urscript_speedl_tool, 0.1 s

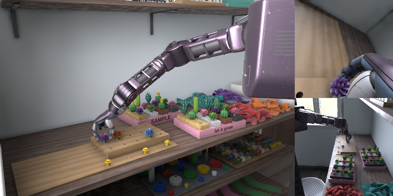R -176 386 870, 0 100 0, -100 0 10, 31, tips 13 16 104, 20 59 106, 5 61 105, -8 34 51, -17 33 46. Base. Camera 1227, -1 26 97, 100 2 0

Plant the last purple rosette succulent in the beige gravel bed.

speedl(in_tool([0.001, -0.005, -0.051, 0.00, 0.00, 0.00]), a=5)
rq_move(202)
set_thumb([0.000, 0.000, 0.000])
set_index([0.000, 0.000, 0.000])
set_middle([0.000, 0.000, 0.000])
set_ring([0.000, 0.000, 0.000])
set_little([0.000, 0.000, 0.000])
set_base([0.000, 0.000, 0.00])
